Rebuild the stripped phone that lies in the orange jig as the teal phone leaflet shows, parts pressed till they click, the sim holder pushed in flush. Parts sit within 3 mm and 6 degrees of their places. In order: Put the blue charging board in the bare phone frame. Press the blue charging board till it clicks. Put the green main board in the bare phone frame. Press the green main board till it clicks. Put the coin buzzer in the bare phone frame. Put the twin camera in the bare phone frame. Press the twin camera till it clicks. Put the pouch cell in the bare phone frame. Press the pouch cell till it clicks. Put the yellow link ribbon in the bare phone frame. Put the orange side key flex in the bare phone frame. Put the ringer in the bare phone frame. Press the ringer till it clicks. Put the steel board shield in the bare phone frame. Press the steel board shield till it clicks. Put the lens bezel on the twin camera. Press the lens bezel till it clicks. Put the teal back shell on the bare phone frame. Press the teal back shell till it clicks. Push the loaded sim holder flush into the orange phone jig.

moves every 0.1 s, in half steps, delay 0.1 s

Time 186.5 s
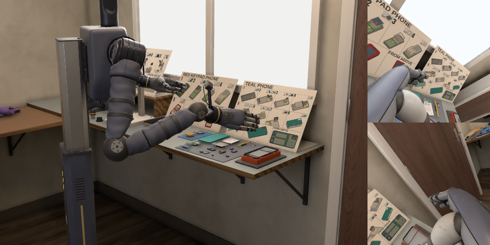C514 R559605677540538583591498458096t515488623i521606624m504606625r487607622l472604602e446616623 L494596805574519435436490424096t515512623i521394624m504394625r487393622l472396602e378613778

hold
Lm500502500
Li498500500m500519499r500511501l500502501
Li496500500m500544485r500542494l502524507
Li495500500m502555462r502564467l506554496
Lm502541456r503551448l507561468
Li498500500m502518469r502524456l505539455
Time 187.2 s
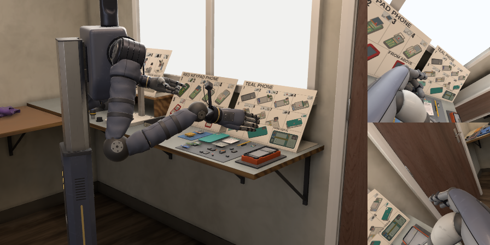C514 R559605677540538583591498458096t515488623i521606624m504606625r487607622l472604602e446616623 L494596805574519435436490424076t515512623i517395624m505447600r488450603l476437606e378613778

Lr501504479l501511465
Lm500501493l500499483
Lr500500498
Rt507504501i500503499m500501500 Lr500499496l501500497
Rt537527501i501509496m500509499r500504499 Lr500499496
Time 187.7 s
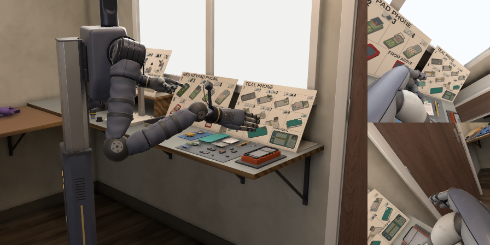C514 R559605677540538583591498458096t515488623i521606624m504606625r487607622l472604602e446616623 L494596805574519435436490424072t515512623i516395624m506456575r490461570l478461561e378613778

Rt558557487i503525486m500522495r499513495l497504497 Lr500500498
Rt551582467i505530479m500539482r497528485l494509493 Lr500500499
Rt511588453i505530475m500535479r496531480l490516486
Rt486562464i503516485m501522484r496522484l491516485
Ri501505495m501507493r498509492l494508492
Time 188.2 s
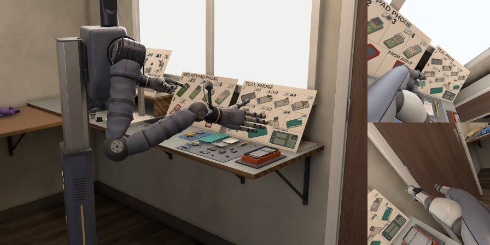C514 R559605677540538583591498458045t577583585i526638603m504648607r484638605l465614595e446616623 L494596805574519435436490424072t515512623i516395624m506456575r490460567l479461560e378613778

Rt488509496i499498502m500499501
Rt494494506i493474520m499473518r500489509l499499500
Rt492479512i491442527m499427517r502450520l502477512
Rt482465511i493422519m501401481r505410499l510438505
Rt471456500i497438506m503424453r507414460l515425476
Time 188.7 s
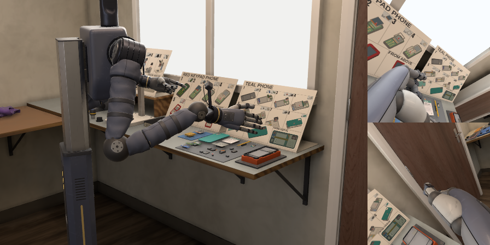C514 R559605677540538583591498458000t554588586i518601626m503599625r484610619l463604601e446616623 L494596805574519435436490424072t515512623i516395624m506456575r490460566l479461560e378613778

Rt473464493m502466455r506450446l512448458
Rt482477494i500490498m501494479l507483464
Ri500494498m500499494r500499488l503499484
Rt496497497i501493498l501501494
Rt497498498 B500500497
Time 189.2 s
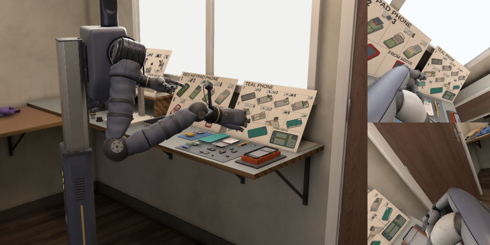C514 R559605677540538583591498458000t524546582i517551625m506544575r490540566l477539561e446616623 L494596805574519435436490424072t515512623i516395624m506456575r490460566l479461560e378613778

B500500491
Ri500499500 B500500481
B500500471
R500500497 L501500498 B500500461
B500500453
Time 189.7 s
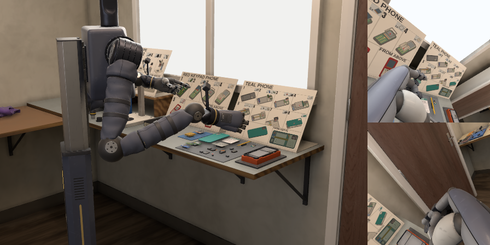C514 R557605668545538581588498452000t521544580i518547624m506543574r490540566l478539560e442616622 L501596800569519430431490429072t515512623i516395624m506456575r490460566l479461560e382613780

R500500497 L501500498 B500500445
L501500498 B500500439
B500500433
B500500428
R498500499 B500500423
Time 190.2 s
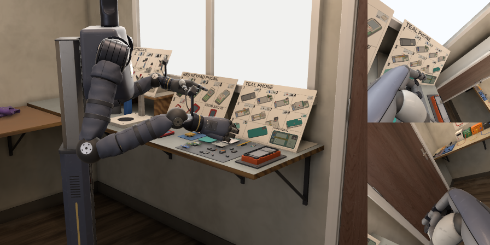C514 R546605638562538569575498434000t521544580i518547624m506543574r490540566l478539560e424616619 L520596779552519417417490446072t515512623i516395624m506456575r490460566l479461560e399613786

B500500420
B500500418
B500500418
B500500419
B500500420
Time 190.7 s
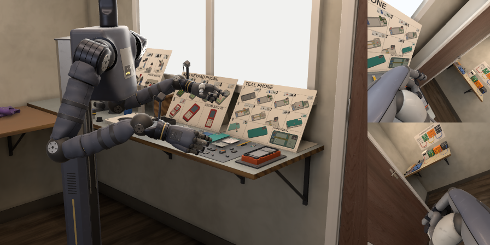C514 R520605604580538547552498414000t521544580i518547624m506543574r490540566l478539560e399616622 L538596746525519405404490473072t515512623i516395624m506456575r490460566l479461560e424613789

B500500422
B500500427
B500500432
B500500438
B500500445
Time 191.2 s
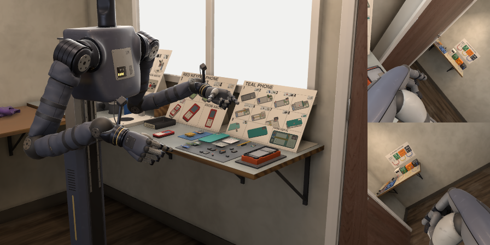C514 R489605580589538524526498404000t521544580i518547624m506543574r490540566l478539560e376616631 L545596712498519402401490500072t515512623i516395624m506456575r490460566l479461560e447613784

R502500501 B500500453
B500500461
B500500470
B500500479
R502498501 L500500503 B500500489
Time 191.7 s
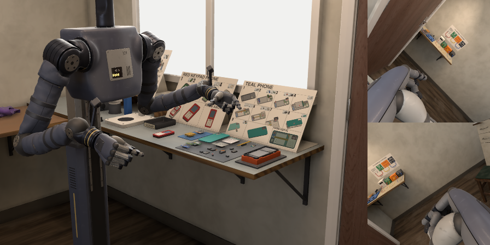C514 R470605571592538510512498401000t521544580i518547624m506543574r490540566l478539560e365616639 L544596693483519403402490515072t515512623i516395624m506456575r490460566l479461560e460613778

R504498501 B502500497
L500500503 B508500501
B517500501
R502504497 B526500500
B535500500
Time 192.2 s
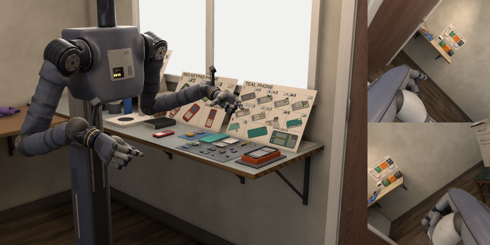C514 R472605568592538509510498401000t521544580i518547624m506543574r490540566l478539560e367616638 L547596690482518403402490516072t515512623i516395624m506456575r490460566l479461560e464613776

B543500500
B550500500
B556500500
B561500500
B566500499
